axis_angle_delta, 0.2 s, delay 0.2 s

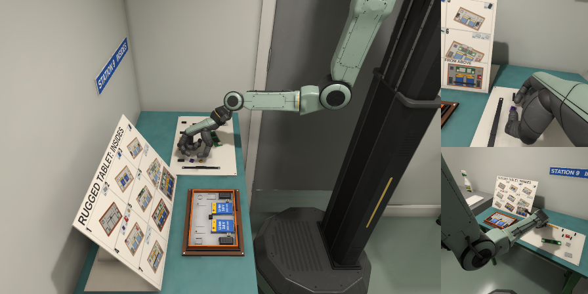R 585 7 18, 12 44 -89, 97 -26 0, 10, tips 22 36 128, 24 77 130, 8 53 89, -13 48 80. Camera 526 906 761, -4 -79 -61, -100 3 3

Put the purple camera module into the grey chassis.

position: 0.9 0.3 -1.5; rotation: 0.03 -0.02 -1.00 1.8; gripper: 1.0; thumb: 0.0 0.0 0.0; index: 0.0 0.0 0.0; middle: 0.0 0.0 -0.1; ring: 0.0 0.0 0.0
